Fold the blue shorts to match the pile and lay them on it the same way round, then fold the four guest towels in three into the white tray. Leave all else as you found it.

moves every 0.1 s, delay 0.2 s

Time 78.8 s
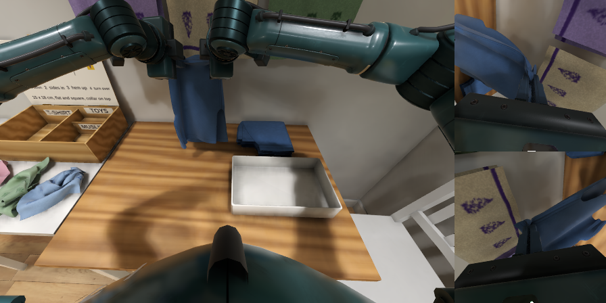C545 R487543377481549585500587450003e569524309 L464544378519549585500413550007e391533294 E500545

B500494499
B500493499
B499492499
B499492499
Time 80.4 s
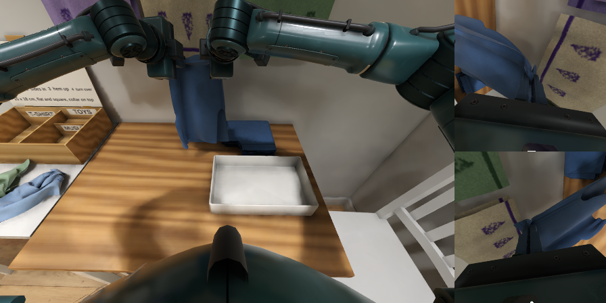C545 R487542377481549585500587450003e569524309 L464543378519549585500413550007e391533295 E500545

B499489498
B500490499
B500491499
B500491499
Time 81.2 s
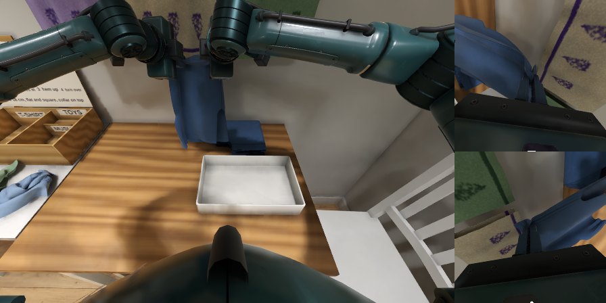C545 R487542377481549585500587450003e569524309 L464543378519549585500413550007e391533294 E500545

B500494499
B500495499
B500496500
B500497500
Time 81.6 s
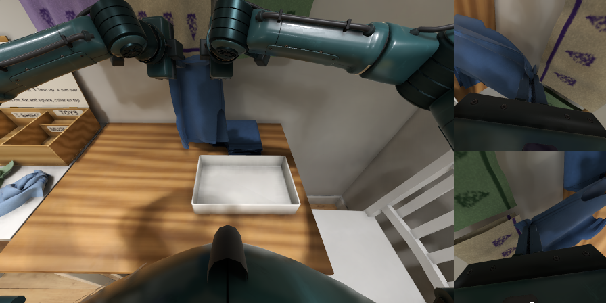C545 R487542377481549585500587450003e569524309 L465543378519549585500413550007e391533294 E500545

hold
hold
hold
hold
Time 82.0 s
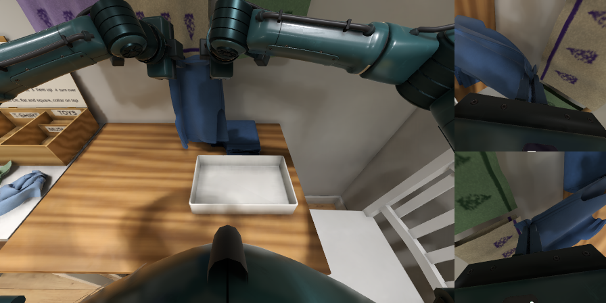C545 R487542377481549585500587450003e569524309 L464543378519549585500413550007e390533294 E500545

hold
hold
hold
hold
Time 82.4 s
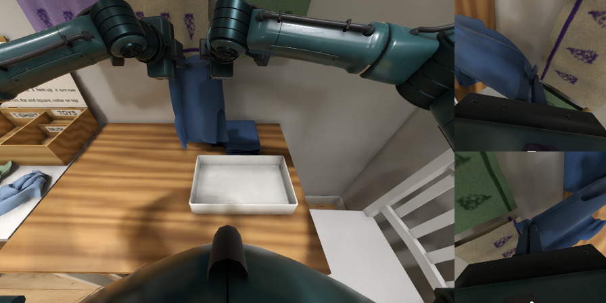C545 R487542377481549585500587450003e569524309 L464543378519549585500413550007e390533294 E500545

hold
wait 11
E500493
E500477
E500461
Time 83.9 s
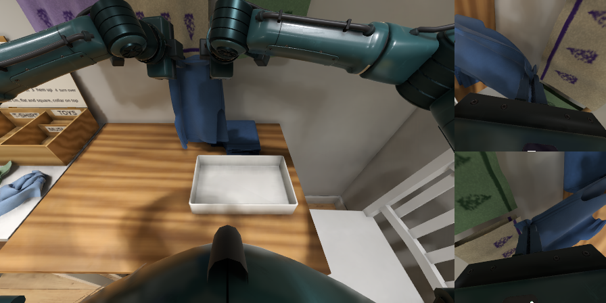C545 R487542377481549585500587450003e569524309 L464544378519549585500413550007e390533294 E500545

E500458
hold
hold
hold
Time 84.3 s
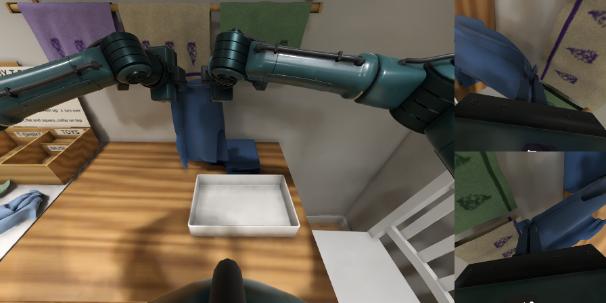C537 R487546376481549585500587450003e569527307 L465547377519549585500413550007e391536293 E500537

hold
hold
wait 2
R505508504501500500500 L505507504501500500500
R510517508 L510515508
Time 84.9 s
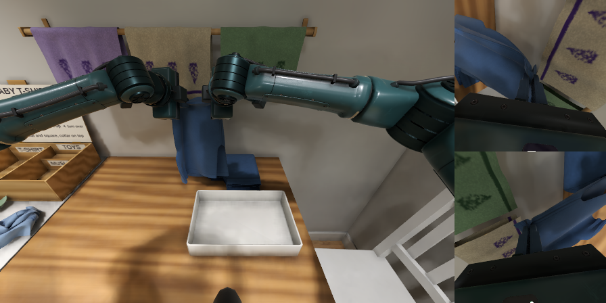C535 R487546375481549585500587450003e569527307 L465547377519549585500413550007e391537293 E500535

R514521510501500500500 L514519510501500500500
R514518509502500500500 L513516510502500500500
R514516509 L513515509
R515514510502500500500 L514513510502500500500
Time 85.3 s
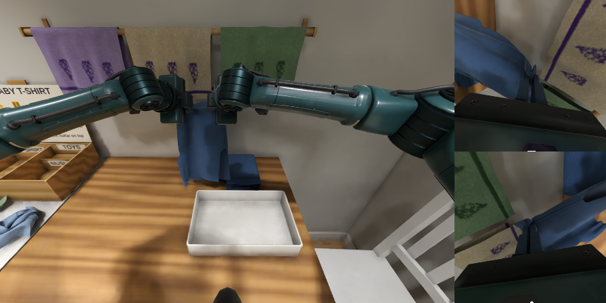C535 R491553379481548586500587451003e573532307 L469553380519548586500413549007e394541296 E500535

R516512510 L516511510502500500500
R517511510502500500500 L516510510503500500500
R518509510502501499500 L517508510
R518508510502500499500 L518508510502500500500
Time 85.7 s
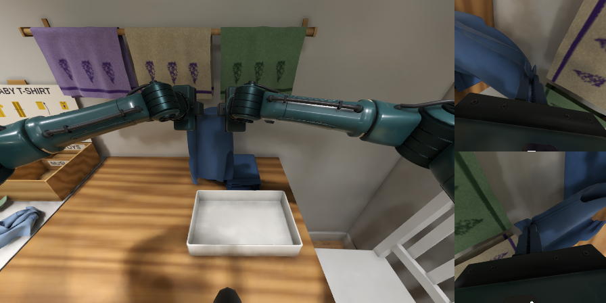C535 R497558383481546587500588453003e578536306 L475558384519546587500412547007e400544300 E500535

R519507510502500500500 L519507510502500500500
R519507510502500500500 L519507510502500500500
R519507510502500500500e512502495 L518507510502500500500
R518507510502500500500 L517507510502500500500
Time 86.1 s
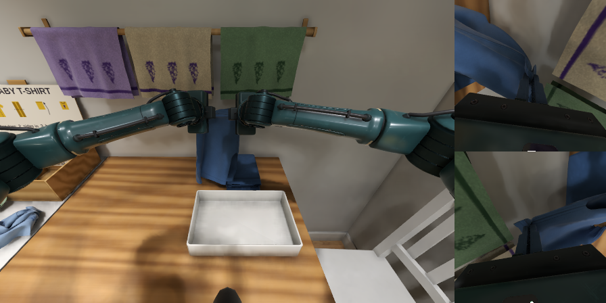C535 R505562387481543588500590456003e583539305 L483562389519543588500410544007e408546304 E500535

R517507510502500500500 L516508510502500500500
R517508511502500500500 L516507511502500500500e516502505
R516508511502500500500 L515508511502500500500
R516508511502501500500 L515508510502500500500
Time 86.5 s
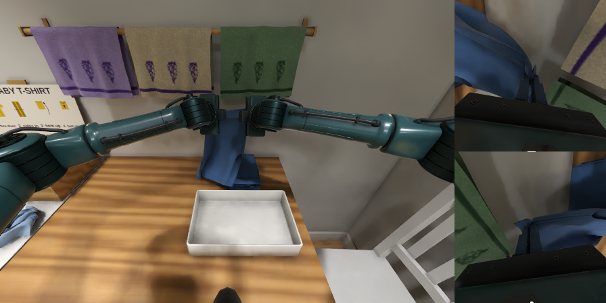C535 R512565391481541589500591458003e587540303 L490565393519541589500409542007e415548307 E500535

R516508511502501500500 L515509510502500500500
R515509511502500500500 L514508511
R515508511502500500500 L514508511502500500500
R513507510502500500500 L513508510502500500500
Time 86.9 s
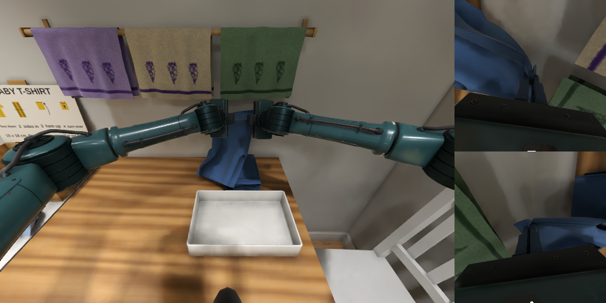C535 R519569396481538590500592461003e589544302 L496569398519539590500408539007e423550308 E500535

R509504506 L508505506
hold
hold
R500500500
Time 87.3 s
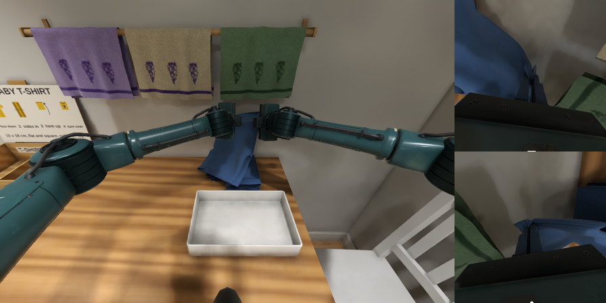C535 R523571399481537591500593463003e590545301 L501572401519537591500407538007e427552309 E500535

hold
R500500500
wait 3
R502497499 L502496498
R504493499 L504493496
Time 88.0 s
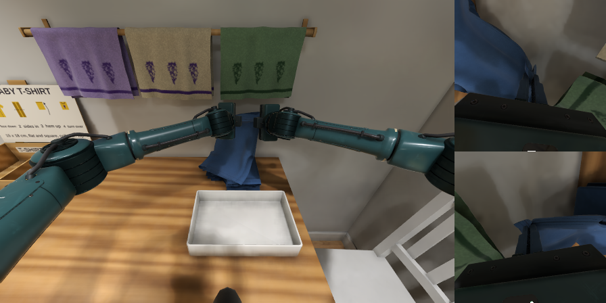C535 R523571400481537591500593463003e590545301 L501571401519537591500407538007e427552309 E500535

R507490498 L507490494
R508489497 L507490493
R509489497 L508488491
R508488498 L508488491
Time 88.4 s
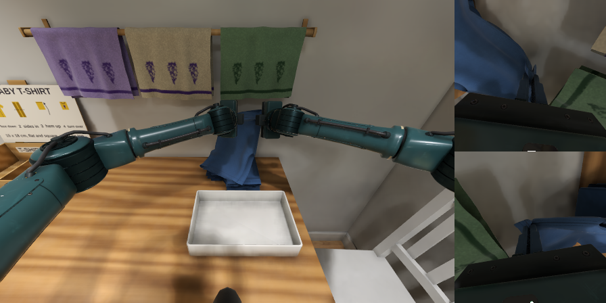C535 R525568399481537591500593463003e593544300 L503568399519537591500407538007e428550309 E500535

R508488498 L508488492
R508488498 L508488492
R507490498 L507490493
R506492498 L505492494
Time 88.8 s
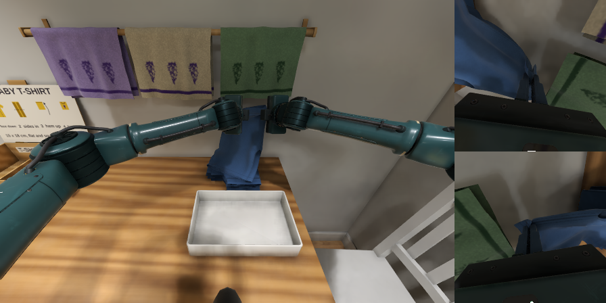C535 R528563398481537591500593463003e595541298 L506563395519537591500407538007e429548310 E500535

R504496499 L502495497
hold
hold
hold
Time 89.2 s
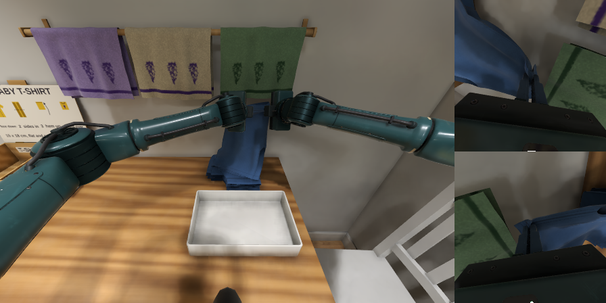C535 R530561397481537591500593463003e597540297 L508561394519537591500407538007e430547310 E500535

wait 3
R499499499500498500500 L497499497500497500500
R496498497499495500500 L496498494500494500500
R495497494499492500500 L495496491499492500500e504494501
R494496493499490500500e506491495 L494496490499491500500e505493501
R493496492499490499500 L493496490499490500500
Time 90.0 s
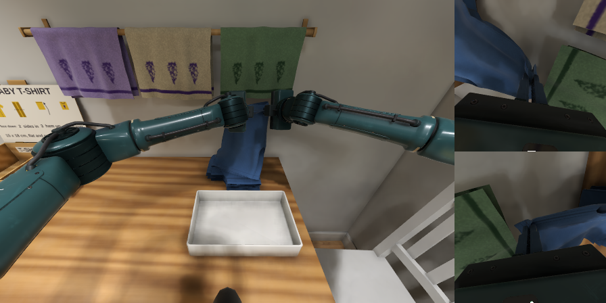C535 R528559396475537589502592462003e598539296 L507560392513538592498408538007e431546310 E500535

R493494493499490499500 L493497490499490499500
R493497494498491500500 L494498491498491500500
R495497495498493500500 L496497493499492500500
R497499497499496500500 L498498496
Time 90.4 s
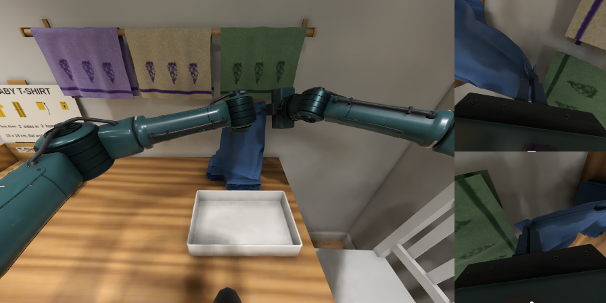C535 R525558393463539584508592461003e600535295 L504559388501539592492408539007e433544310 E500535

hold
L499500500
hold
hold
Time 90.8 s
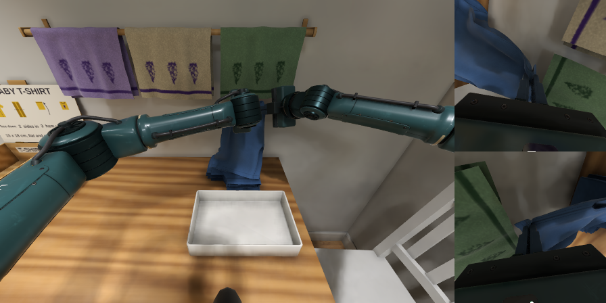C535 R525558392460540583510591460003e600534294 L504558387497540592490408539007e435544310 E500535

hold
hold
hold
hold
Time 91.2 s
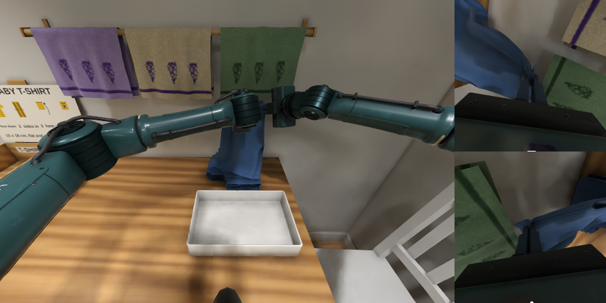C535 R525558392460540583510591460003e600534294 L503558387497540592490408539007e434544310 E500535

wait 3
R499500504501500500500 L499501505
R498502509502501500500 L497503510502501501500
R496503514503502501500 L496505515503502501500
R496503516504502501500 L495506518503502501500
R495503518504502501500 L494506520504502501500
R495504519504503501500 L495507520504503501500
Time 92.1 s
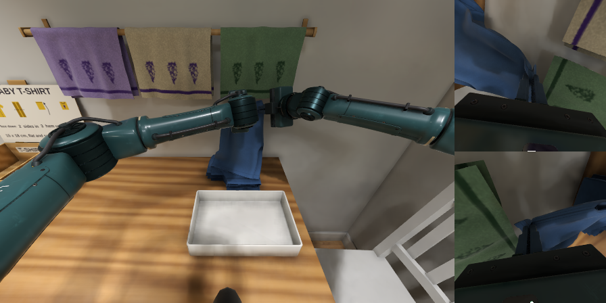C535 R523559396461537584508593463003e597537297 L502560391498537593492407537007e434545310 E500535

R495503518504503501500 L494507520504503500500
R495503517504502500500 L495506519504502500500
R496502514504502500500 L496505515504502501500
R497503511503502501500 L497504512
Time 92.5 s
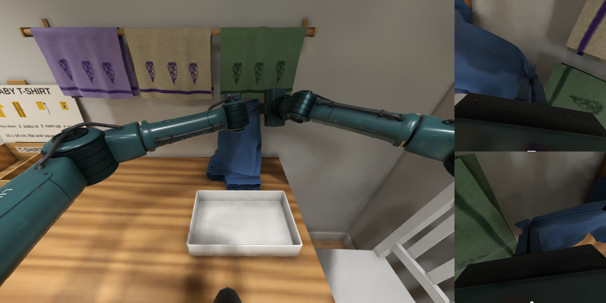C535 R521560404464532588506595468003e591541301 L500562400501532595494406532007e434548310 E500535

R499501506 L497502507
R500500503 L499500502501500500500
hold
L500500500
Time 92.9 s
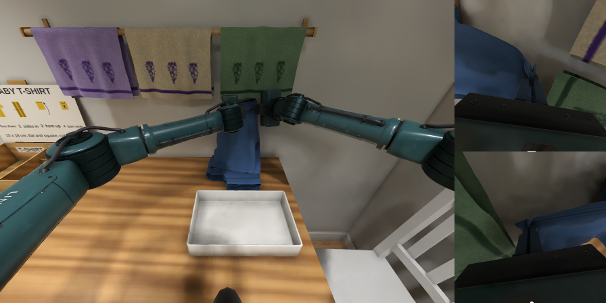C535 R520561408465529589505596471003e589543302 L499564404502529596495405530007e434549310 E500535

hold
hold
hold
R493500505503501500500 L492499506503501500500
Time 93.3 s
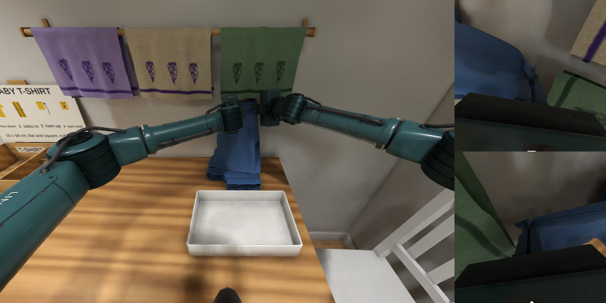C535 R520561408465529589505596471003e588543302 L499564404502529596495404529007e434549310 E500535

R485500511505502500500 L484500512505502501500e488501499
R481503513506502501500 L480502515506503501500e486502499
R485503512506503501500 L484501514506503501500e488503498
R490505511506503501500 L489502512506502501500
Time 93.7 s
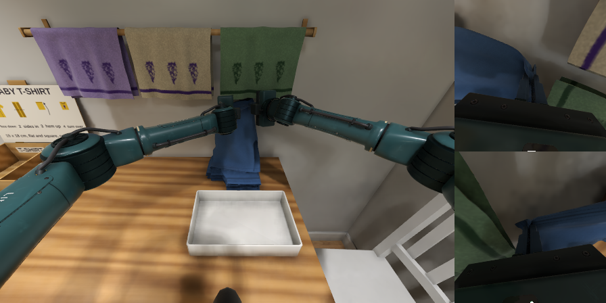C535 R515561412467524591504597476003e583547305 L494564408504523597496403524007e431550310 E500535

R492505510507503501500 L491503512506502501500
R494506510507502501500 L494505512506502501500
R497508509506502501500 L497506511505503501500
R501511508502503500500 L502508509502503500500
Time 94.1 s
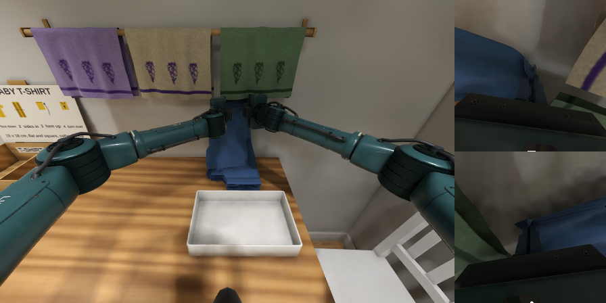C535 R511563416470515594502599485003e576555307 L489565414507515599498401515007e429553309 E500535

R505515506498504500500 L504512509499503500500
R509518506496504500500 L508518509497503500500
R511522506496503500500 L511521509496503500500
R512523505496503499500 L512523507496503500500
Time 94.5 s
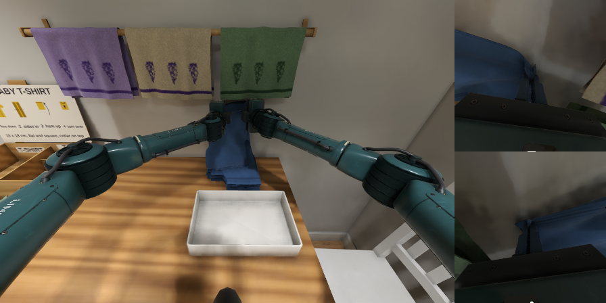C535 R513569419474516595501599484003e573559307 L491571418512515598499401515007e433555309 E500535

R512523503496503499500 L512522506495503499500
R510521502495503500500 L510521504494503499500
R510521501494503500500 L509520503494503500500
R508519500493502500500 L508520502493502501500
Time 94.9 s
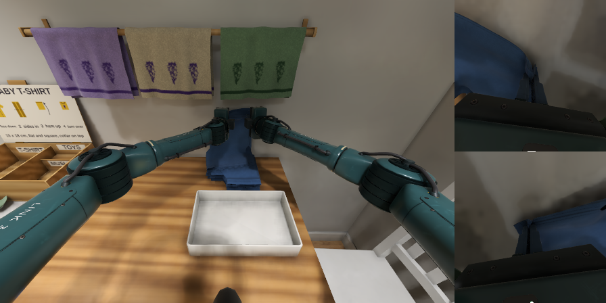C535 R518579421478522595500597478003e572561307 L496580420516522596499403523007e440558309 E500535

R508518500493502500500 L508519502493502500500
R505510500 L505511501
R501503500498501500500 L502505500498501500500
R500500500
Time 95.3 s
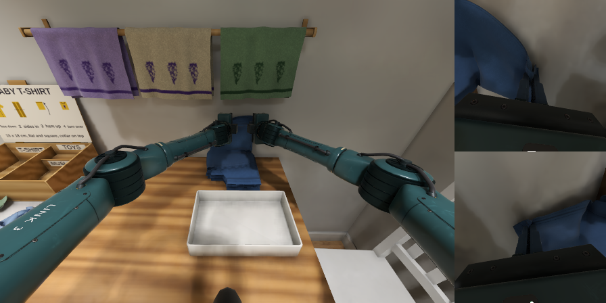C535 R521586421481530594500595470003e571561307 L499587421519530594500405530007e445559309 E500535

hold
L500500500
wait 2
R498490491 L498490491
R496480481499500500500e520487497 L496480481499500500500e468487504
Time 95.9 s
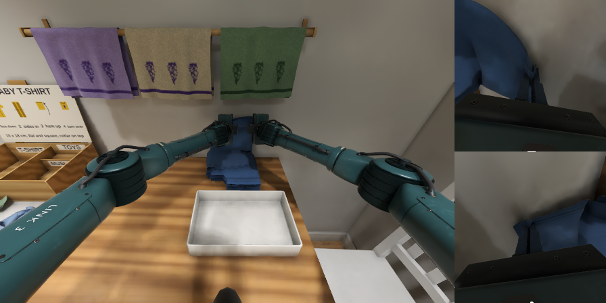C535 R521586421481530593500595469003e571561307 L499587421519530593500405531007e445558309 E500535

R495474476498500500500 L494474476498500500500
R495476477 L495476476
R495478478498500500500 L495477477498500500500
R495478477498500500500 L494477477
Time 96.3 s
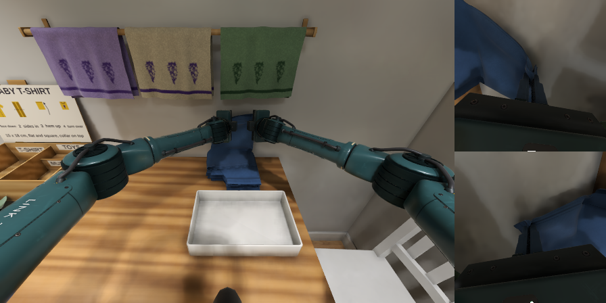C535 R519578414481532593500595467003e579555306 L497579414519532593500405533007e432553310 E500535

R494477475497500500500 L494476475498500500500
R494478473497500500500 L494478473496500500500
R494478473496500500500 L494478472496500500500
R494480473496500500500e506492498 L493479472496500500500e481482495
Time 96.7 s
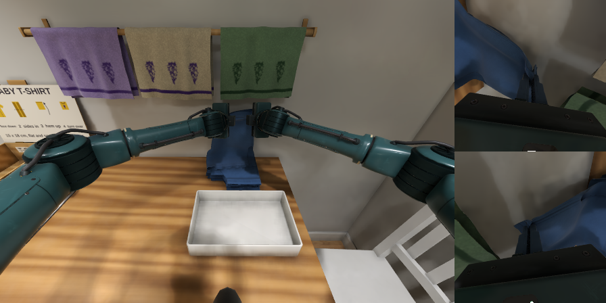C535 R517569403481535592500593464003e585550304 L495570403519535592500406535007e422547309 E500535

R494481477496500500500e506484498 L494481476496500500500
R495485481496499500500 L495484481496500500500
R497486487496500500500 L497487486496500500500
R498490490497500500500 L497489490497500500500
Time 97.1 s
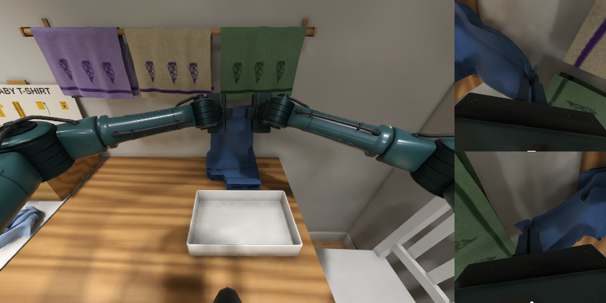C535 R515560393481540590500591459003e588544303 L493562393519540590500409541007e415541307 E500535

R498490493498500500500 L498489493498500500500
R499491494497500500500 L499491494498500500500
R499492496497500500500 L499493496497500501500
R499495497498500500500 L499495497
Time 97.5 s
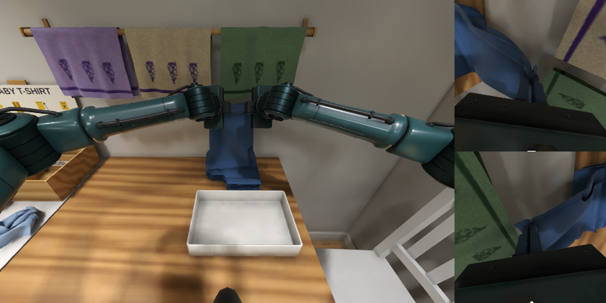C535 R514556389481544588500590456003e588541302 L492557389520544588500410544007e414538306 E500535

R499497499499500500500 L500497499499500500500
hold
R500500500 L500499500
hold
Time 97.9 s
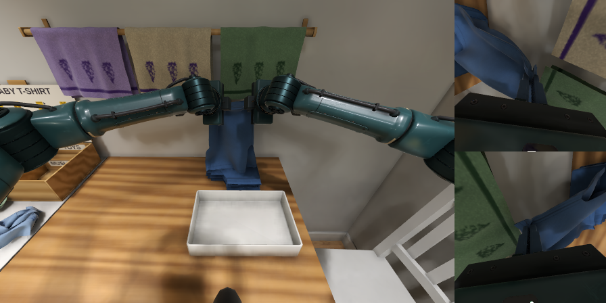C535 R513554388481546587500588453003e588540302 L492555388519546587500412547007e414537306 E500535

hold
hold
hold
hold
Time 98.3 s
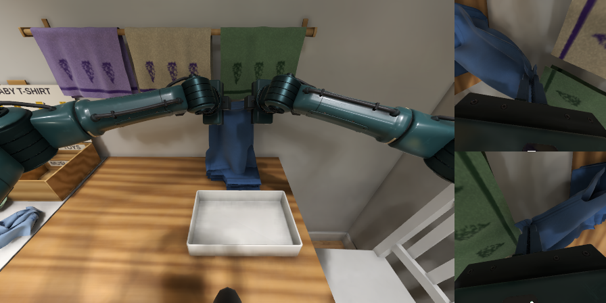C535 R513554388481546587500588453003e588540302 L492555387519546587500412547007e414537306 E500535

hold
hold
hold
hold
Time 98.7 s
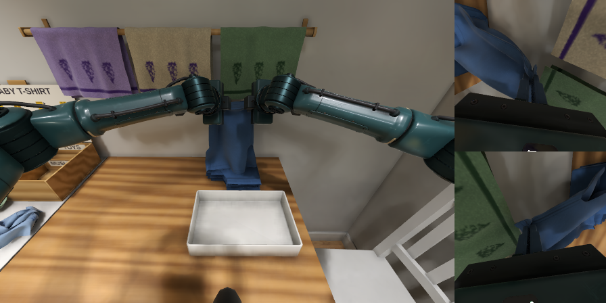C535 R514554388481546587500588453003e588540302 L492555387519546587500412547007e414537306 E500535

hold
R500499499
R502496498499500500500 L502498498499500500500
R504493496498500500500 L504496496498500500500
R506492495497500500500 L505494495497500500500
R505493495 L505494495
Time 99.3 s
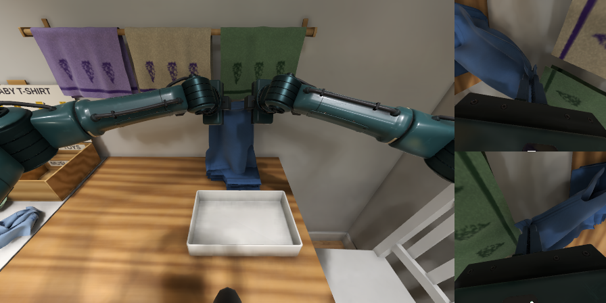C535 R514553387481547586500588452003e589539302 L492555387520547586500412548007e414536306 E500535

R504495497499500500500
hold
hold
hold
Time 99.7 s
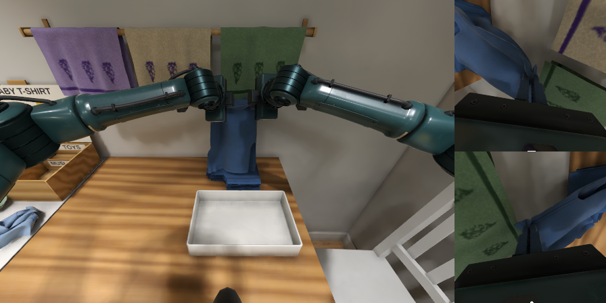C535 R516551385481549585500587450003e590538301 L494553386520549585500413550007e415535306 E500535

hold
hold
hold
hold
